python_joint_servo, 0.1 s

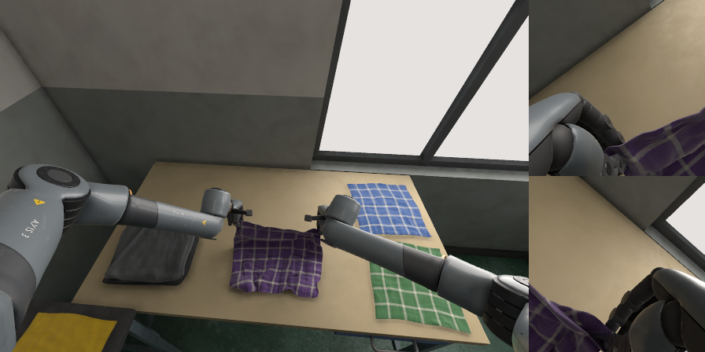R joints 39 40 -69 83 28 -53 65, 608 -153 892, -18 -1 -98, 98 0 -18, 0, tips 17 41 122, 24 56 124, 6 58 125, -13 51 121. L joints 66 45 -111 84 36 -32 96, 608 142 890, -18 -8 -98, -98 0 18, 0, tips 15 -46 121, 24 -57 124, 6 -56 123, -13 -51 121. Torso joints 854. Base. Head 5 45. Camera 154 7 1612, 69 6 -72, 9 -100 0
right.servo_j([0.672, 0.704, -1.203, 1.446, 0.491, -0.927, 1.136])
right.gripper.move(0.000)
right.move_thumb(0.017, 0.041, 0.122)
right.move_index(0.024, 0.056, 0.124)
right.move_middle(0.006, 0.058, 0.125)
right.move_ring(-0.013, 0.051, 0.121)
left.servo_j([1.160, 0.784, -1.931, 1.468, 0.635, -0.560, 1.680])
left.gripper.move(0.000)
left.move_thumb(0.015, -0.046, 0.121)
left.move_index(0.024, -0.057, 0.124)
left.move_middle(0.006, -0.056, 0.123)
left.move_ring(-0.013, -0.051, 0.121)
torso.move(0.854)
base.move(0.000, 0.000, 0.000)
head.move(0.086, 0.785)

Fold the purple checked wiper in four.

right.servo_j([0.691, 0.648, -1.212, 1.336, 0.501, -0.879, 1.109])
right.move_thumb(0.020, 0.063, 0.111)
right.move_index(0.023, 0.041, 0.118)
right.move_middle(0.006, 0.048, 0.121)
left.servo_j([1.143, 0.727, -1.932, 1.366, 0.669, -0.522, 1.647])
left.move_thumb(0.020, -0.065, 0.112)
left.move_index(0.023, -0.042, 0.118)
left.move_middle(0.006, -0.050, 0.120)
left.move_ring(-0.013, -0.052, 0.121)
head.move(0.088, 0.785)
